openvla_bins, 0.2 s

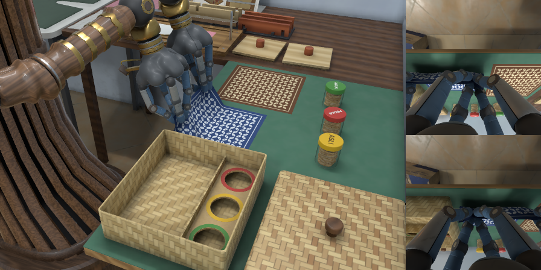R -63 -54 1022, 31 83 46, 88 -44 19, 7, tips 0 -16 179, 15 -1 179, 1 10 182, -8 -1 183. L 0 -148 1146, 31 83 46, -35 -35 87, 0, tips 0 11 180, 18 1 179, 1 -7 182, -12 -1 185. Base. Camera 648, 0 -80 -60

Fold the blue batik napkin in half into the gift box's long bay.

128 128 128 128 128 128 0 128 128 128 128 128 127 128 127 128 128 128 127 128 128 128 128 128 128 0 128 128 128 128 128 128 128 128 128 128 128 128 128 128 128
